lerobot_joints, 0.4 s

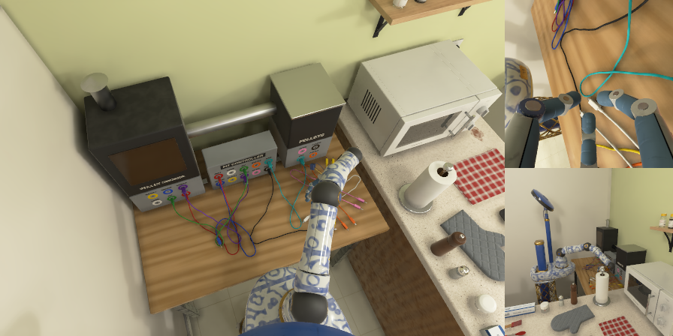R joints 29 68 -27 61 -137 -106 -166, 456 -215 92, -23 74 -64, 19 -61 -77, 24, tips 0 -20 147, 18 10 146, -17 10 146. Torso joints 588. Base. Camera 9 180 1335, 47 -15 -87, -32 -95 -1
{"j1.pos": 28.5, "j2.pos": 68.4, "j3.pos": -26.8, "j4.pos": 60.6, "j5.pos": -136.8, "j6.pos": -106.0, "j7.pos": -165.9, "grip.pos": 17, "thumb_x.pos": 0.0, "thumb_y.pos": -19.8, "thumb_z.pos": 146.6, "index_x.pos": 17.7, "index_y.pos": 9.9, "index_z.pos": 146.4, "middle_x.pos": -17.4, "middle_y.pos": 10.0, "middle_z.pos": 146.3, "t1.pos": 587.7, "forward.pos": 0.0, "left.pos": 0.0, "turn_left.pos": 0.0}

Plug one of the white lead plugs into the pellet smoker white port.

{"j1.pos": 31.6, "j2.pos": 74.6, "j3.pos": -23.1, "j4.pos": 49.9, "j5.pos": -147.1, "j6.pos": -109.3, "j7.pos": -172.5, "grip.pos": 17, "thumb_x.pos": 0.0, "thumb_y.pos": -19.6, "thumb_z.pos": 146.4, "index_x.pos": 18.0, "index_y.pos": 10.0, "index_z.pos": 146.5, "middle_x.pos": -16.9, "middle_y.pos": 10.2, "middle_z.pos": 146.4, "t1.pos": 585.5, "forward.pos": 0.1, "left.pos": 0.0, "turn_left.pos": 0.0}
